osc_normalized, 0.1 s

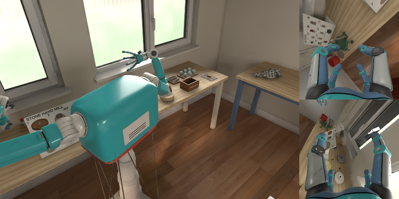R 369 -429 502, 59 80 -11, 80 -60 -7, 126, tips 0 -73 123, 72 0 123, 0 72 123, -72 0 123. L 440 450 419, 48 19 -85, -25 -91 -34, 62, tips 0 38 123, 37 0 123, 0 -37 123, -37 0 123. Base. Camera -701 559 1103, 55 -63 -55, -77 -63 -4

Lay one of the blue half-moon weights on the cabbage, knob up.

[-0.010, 0.000, 0.003, 0.000, 0.000, 0.000, -1.00, 0.000, 0.000, 0.000, 0.000, 0.000, 0.000, 0.000, 0.000, 0.000, 0.000, 0.000, 0.000, -0.009, 0.000, 0.003, 0.000, 0.000, 0.000, 0.02, 0.000, 0.000, 0.000, 0.000, 0.000, 0.000, 0.000, 0.000, 0.000, 0.000, 0.000, 0.000, -0.002, 0.005, -0.031]
